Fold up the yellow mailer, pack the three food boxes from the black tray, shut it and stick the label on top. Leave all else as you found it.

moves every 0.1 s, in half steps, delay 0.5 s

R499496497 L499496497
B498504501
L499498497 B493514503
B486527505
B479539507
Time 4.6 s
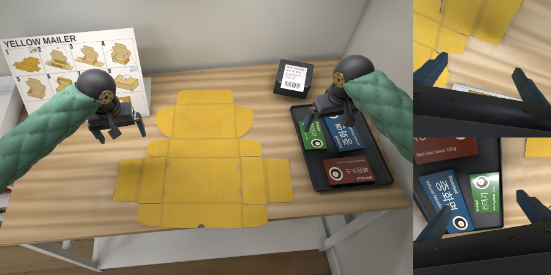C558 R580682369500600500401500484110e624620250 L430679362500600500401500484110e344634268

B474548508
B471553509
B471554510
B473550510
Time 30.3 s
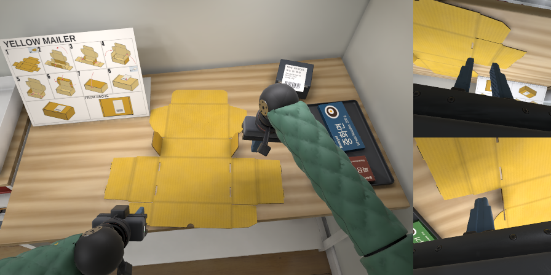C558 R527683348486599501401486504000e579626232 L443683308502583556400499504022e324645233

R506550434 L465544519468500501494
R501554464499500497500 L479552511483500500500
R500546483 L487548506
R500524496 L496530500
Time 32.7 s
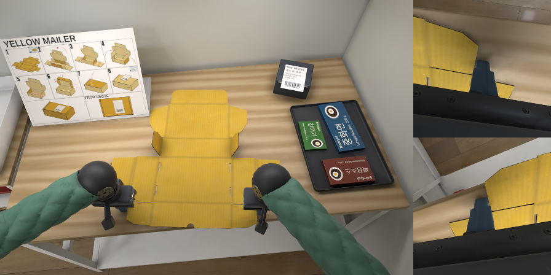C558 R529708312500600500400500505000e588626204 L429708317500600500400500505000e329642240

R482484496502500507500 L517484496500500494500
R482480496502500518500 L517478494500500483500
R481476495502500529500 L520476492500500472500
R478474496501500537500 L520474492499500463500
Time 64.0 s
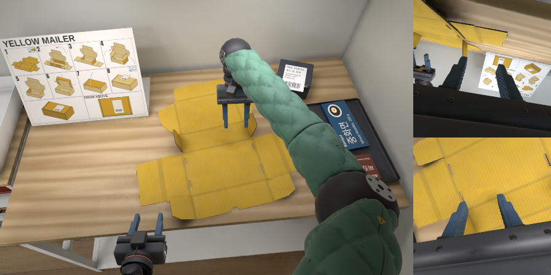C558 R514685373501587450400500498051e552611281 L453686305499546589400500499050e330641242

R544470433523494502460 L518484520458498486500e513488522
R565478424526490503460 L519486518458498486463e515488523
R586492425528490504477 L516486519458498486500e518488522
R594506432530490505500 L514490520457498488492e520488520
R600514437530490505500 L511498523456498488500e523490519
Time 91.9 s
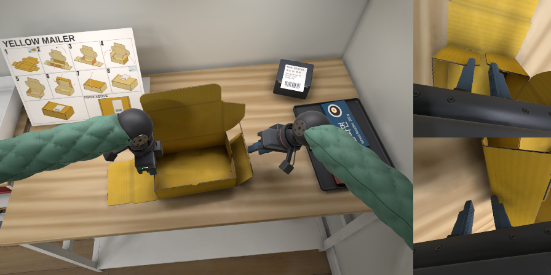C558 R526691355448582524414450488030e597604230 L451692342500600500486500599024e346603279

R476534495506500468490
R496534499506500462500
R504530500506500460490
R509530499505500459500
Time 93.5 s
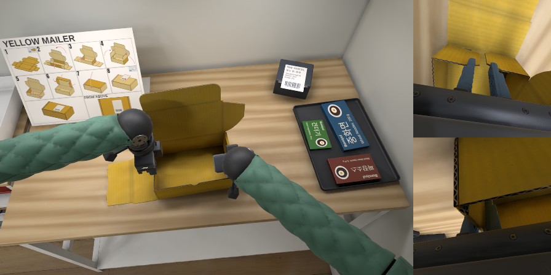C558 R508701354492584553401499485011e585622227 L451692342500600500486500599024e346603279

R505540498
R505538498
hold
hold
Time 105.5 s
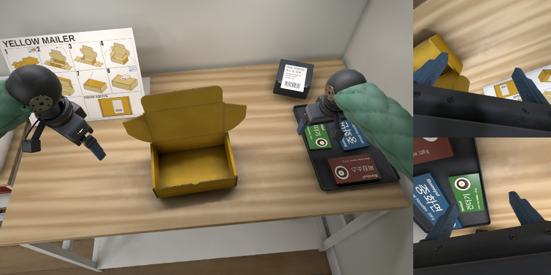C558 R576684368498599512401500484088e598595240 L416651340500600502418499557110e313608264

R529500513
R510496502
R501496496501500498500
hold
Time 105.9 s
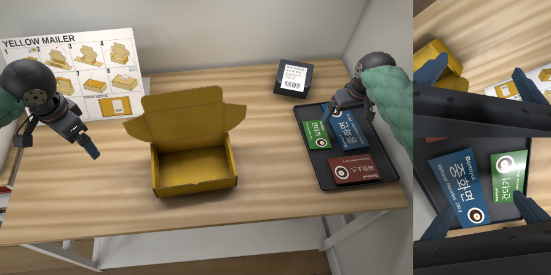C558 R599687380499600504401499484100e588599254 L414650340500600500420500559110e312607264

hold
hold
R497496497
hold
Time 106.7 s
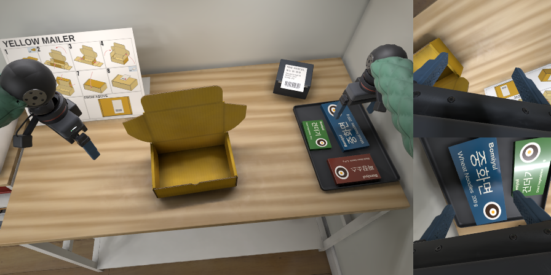C558 R607688383500600500401500484100e582599262 L414650340500600500420500559110e312607264

R496522499
R496550500500498500500
R494564500 L499498497
R496558499
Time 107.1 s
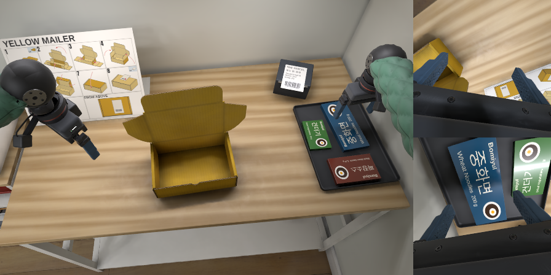C558 R607688383500600500401500484100e582599262 L414650340500600500420500559110e312607264

R497542497
R498526495
R500516494
R498514493
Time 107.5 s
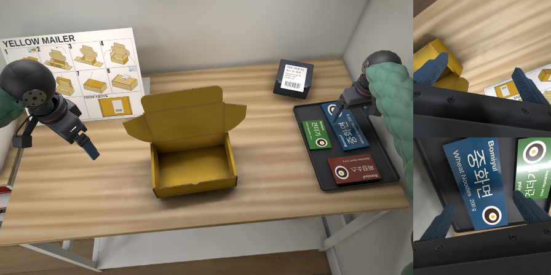C558 R607695384500600500401500483100e579601264 L414650340500600500420500559110e312607264

R498510495
hold
R497494497
R498492495500500500475
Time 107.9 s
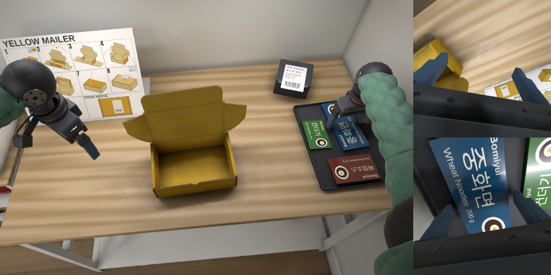C558 R607704384500600500402500483100e573605268 L414650340500600500420500559110e312607264

hold
hold
hold
hold
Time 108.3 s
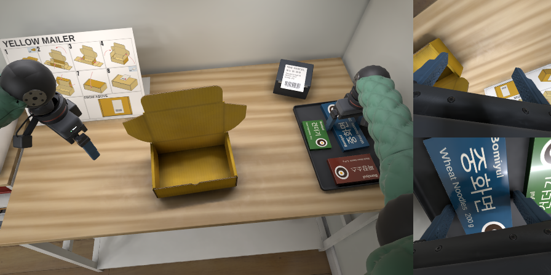C558 R606707384500600500402500483100e571606270 L414650340500600500420500559110e312607264

hold
R500462496
R496430492502498501500e520478497
R484402486502480501500e546470474
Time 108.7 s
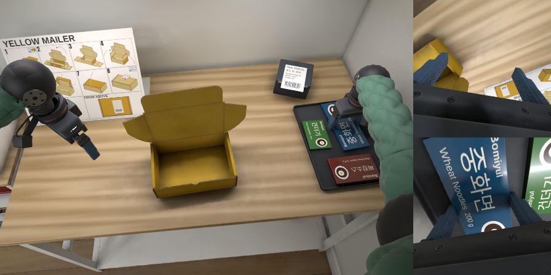C558 R606706384500600500402500482085e571606270 L414650340500600500420500559110e312607264

R460400470500460500500e553470462 Le511492511
R428422454500450500500e550480452
R399452439499448502500e542486451
R383476431499446502500e534492455
R381480430499444502500
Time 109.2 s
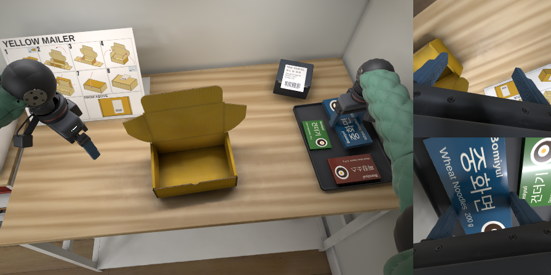C558 R606698384500600500402500481085e575604266 L414650340500600500420500559110e312607264

R380482427499444502500
R379482429499444502500
R380484432499446502500
R376486437499446502500
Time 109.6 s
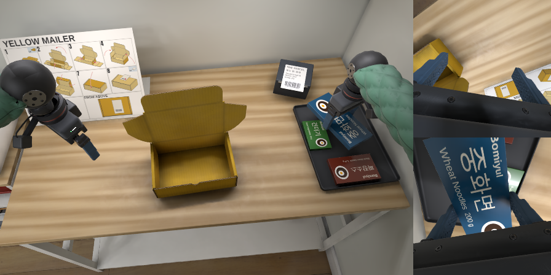C558 R590686374501600500414501448085e590597252 L414650339500600500420500559110e311606264

R373486446499444502500
R366490452500444500500
R367494463500446500500
R363496468500444500500
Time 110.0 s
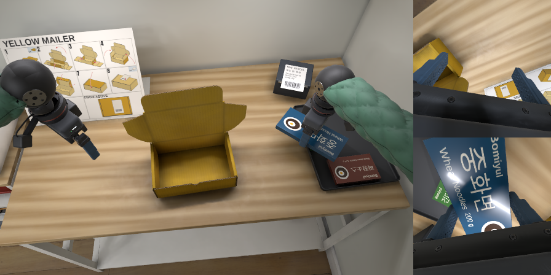C558 R566683361500600501441501419085e598592243 L414650340500600500420500559110e311606265

R363498477500446500500
R361500478500450500500
R365500484499470502500
R364502486
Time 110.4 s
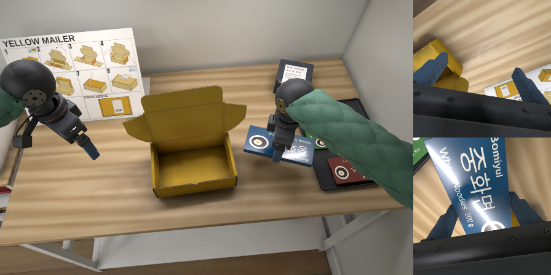C558 R540681351500600501476501403085e598593242 L414650340500600500420500559110e311606265

R369504490
R381504492
R410502494
R431500496
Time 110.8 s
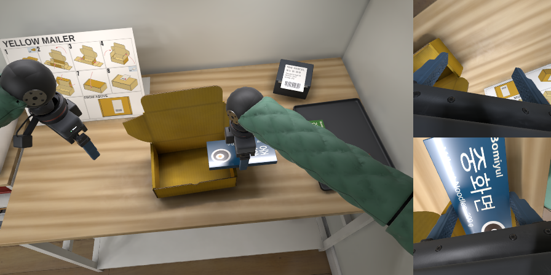C558 R512682347500600500512500401085e591601248 L414650340500600500420500559110e312606265

R463496497
hold
hold
hold
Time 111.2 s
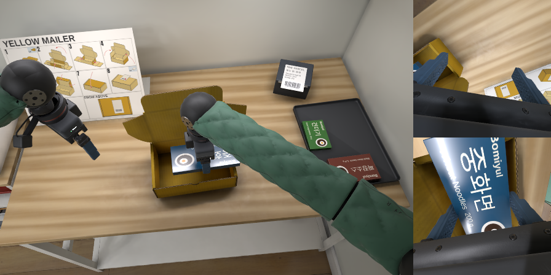C558 R487684346499600500513500401085e578612255 L414650340500600500420500559110e312606265

hold
R499528497
R499560497
R499582497
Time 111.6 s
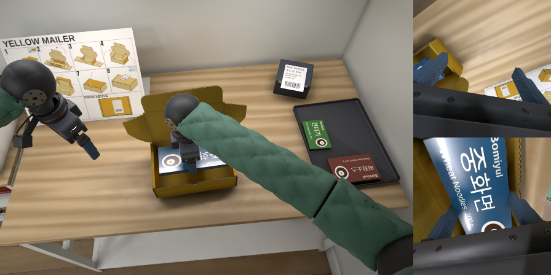C558 R481684346499600500513500401085e572616258 L414650340500600500420500559110e312606265

R499578502
R499566497
R500550496501500498511
R499524497
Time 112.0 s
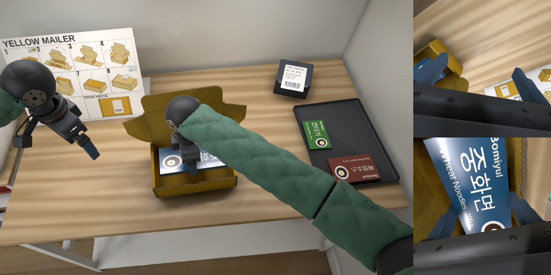C558 R481688346499600500513500401085e572616258 L414650340500600500420500559110e312606265

hold
hold
hold
hold
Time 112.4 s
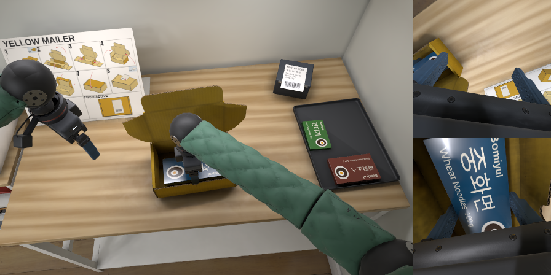C558 R481704346499600500513500401085e568622256 L414650340500600500420500559110e312606265

R501462498
R503426497
R512392496
R529384492
R569410494
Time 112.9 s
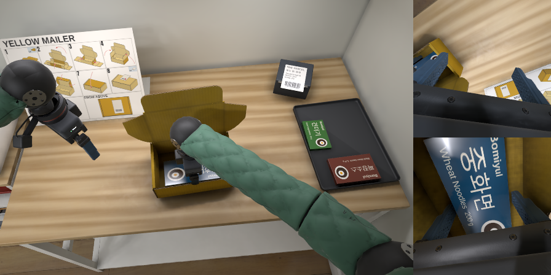C558 R481706346500600500513500401096e566623256 L414650340500600500420500559110e312606265

R610446498
R636480497
R643494500
R642502497
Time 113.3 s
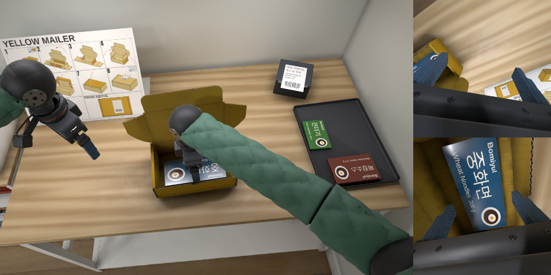C558 R483691345500600500513500401096e571619257 L414650340500600500420500559110e312606265

R639504499500502500500
R638504496
R636504497
R643506496
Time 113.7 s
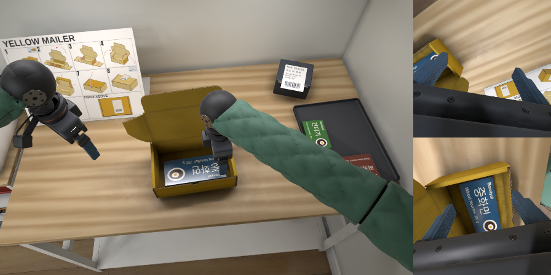C558 R505682345500600500513500401096e585606251 L414650339500600500420500559110e312606265

R638508496
R640506497
R642506497
R640506497
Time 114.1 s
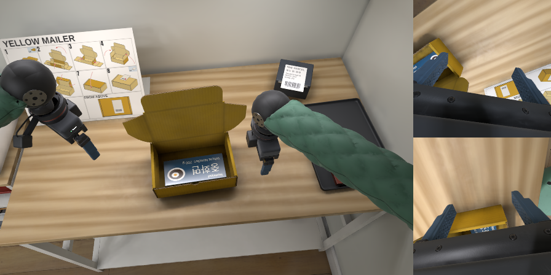C558 R534683345500600500513500401096e597594242 L414650340500600500420500559110e312606265

R634506496500502500500
R629504497
R625504496
R598504496e496504505
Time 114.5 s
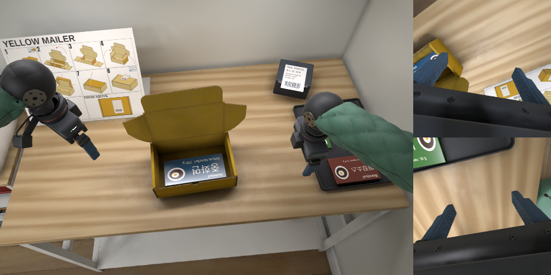C558 R563685344500600500513500401096e605582235 L414650340500600500420500559110e312606265

R574502496
R541498498
R514496497
hold
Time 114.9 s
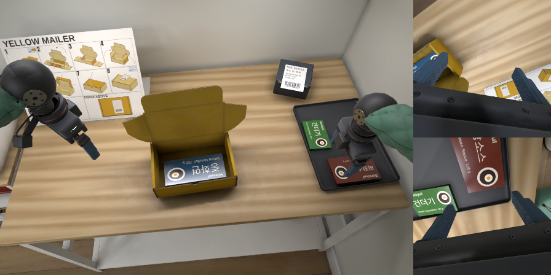C558 R590687344499600500512500401096e609575232 L414650340500600500420500559110e311606265

hold
hold
hold
hold
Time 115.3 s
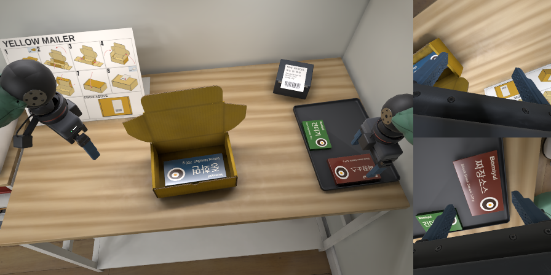C558 R604689344499600500512500401096e610572231 L414650340500600500420500559110e311606264

R500494496
hold
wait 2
R498514506501502498500
R497534514
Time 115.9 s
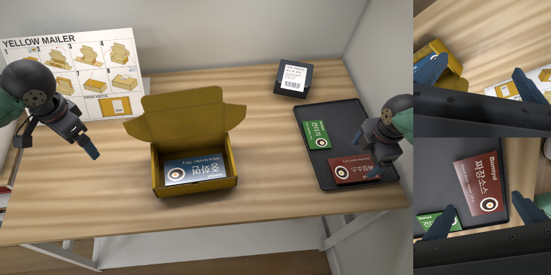C558 R603688343499600500512500401096e610572231 L414650340500600500420500559110e311606265

R494548515
R497546514503502499500
R497542507
R497532501
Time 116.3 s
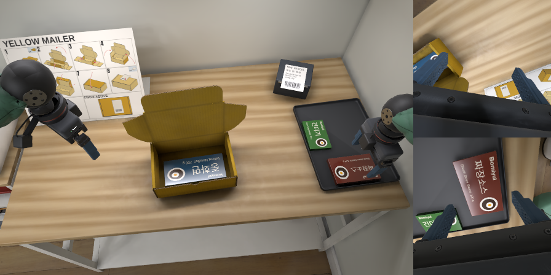C558 R603688343499600500512500401096e610572231 L414650340500600500420500559110e311606265

R499522497
R498514499
R497506514
R495500526
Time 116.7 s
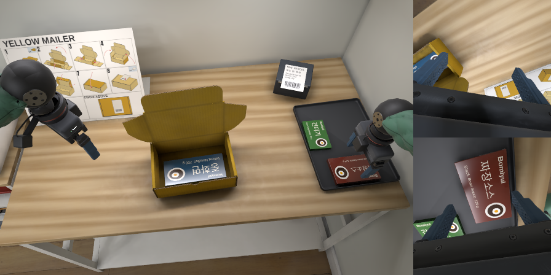C558 R603697347500600500511500401096e606581234 L414650340500600500420500559110e312606265

R495490519
R499476502
R503454480
R504440465
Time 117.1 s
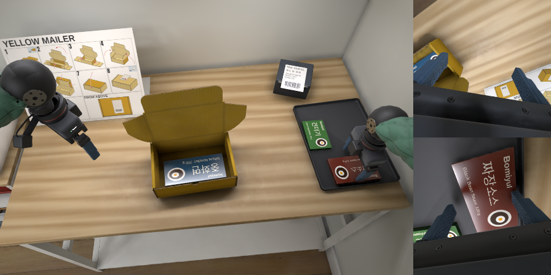C558 R603703347500600501510501401096e604586235 L414650339500600500420500559110e311606264

R502452471
R499476485
hold
hold
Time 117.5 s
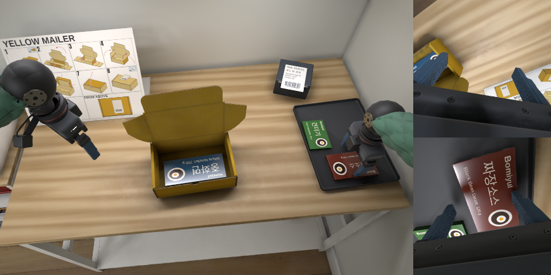C558 R602702351500600500510500401096e603587237 L414650340500600500420500559110e312606265

hold
hold
R501492496
R501492496
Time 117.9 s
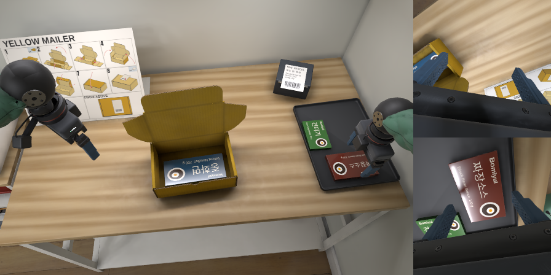C558 R603694346501600501510501401096e608579233 L414650339500600500420500559110e311606264

hold
hold
hold
R499512497498498499505
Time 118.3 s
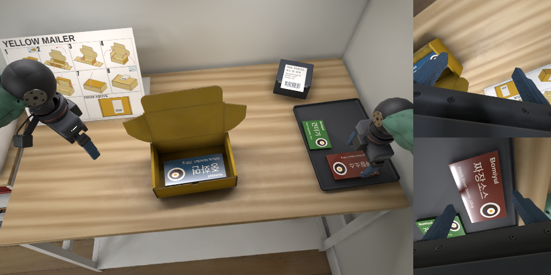C558 R603695347500600501510501401096e607579233 L414650340500600500420500559110e312606265

R497526497
R495534496
R497530497500500500500
R499526497
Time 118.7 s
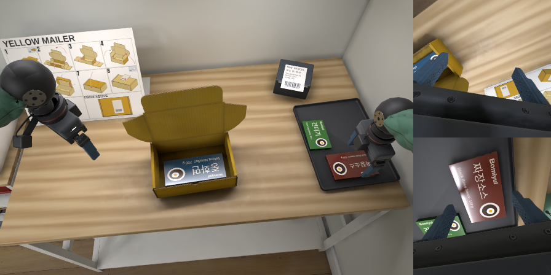C558 R603694346500600501510501401096e608579233 L414650339500600500420500559110e311606264

R499520497
R499518497
R498518495
R499510497
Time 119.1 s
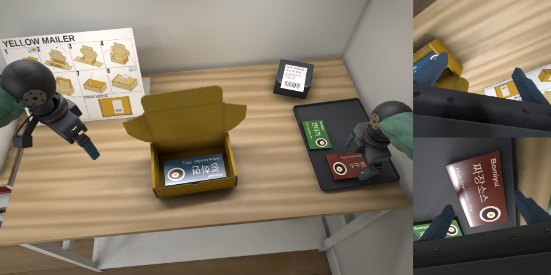C558 R603699346500600500511500401101e606583234 L414650340500600500420500559110e311606265

R501500498
hold
R500496496500500500475
hold
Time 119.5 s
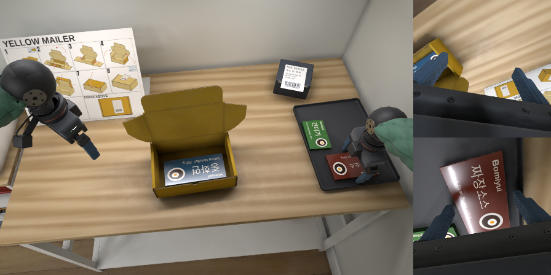C558 R603705346500600499511499401101e604587235 L414650340500600500420500559110e311606265

hold
hold
hold
hold
